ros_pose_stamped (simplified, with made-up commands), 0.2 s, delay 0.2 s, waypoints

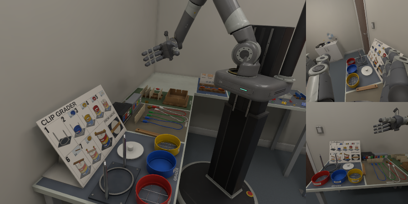R 380 -278 428, 82 56 -14, 51 -81 -29, 152, tips 0 -92 176, 30 90 178, 0 90 178, -30 90 178. Base. Camera 958 500 601, -52 -75 -42, -83 55 5
pose: {position: {x: 0.3798, y: -0.2776, z: 0.4282}, orientation: {x: -0.747, y: -0.115, z: -0.590, w: 0.284}}
gripper: {position: 0.1523}
thumb: {thumb_x: 0.0000, thumb_y: -0.0923, thumb_z: 0.1761}
index: {index_x: 0.0303, index_y: 0.0902, index_z: 0.1782}
middle: {middle_x: 0.0000, middle_y: 0.0902, middle_z: 0.1782}
ring: {ring_x: -0.0303, ring_y: 0.0902, ring_z: 0.1782}
base: {forward: 0.0000, left: 0.0000, turn_left: 0.000}

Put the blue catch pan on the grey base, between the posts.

pose: {position: {x: 0.3790, y: -0.2782, z: 0.4286}, orientation: {x: -0.747, y: -0.115, z: -0.591, w: 0.283}}
base: {forward: 0.0253, left: 0.0019, turn_left: 0.154}
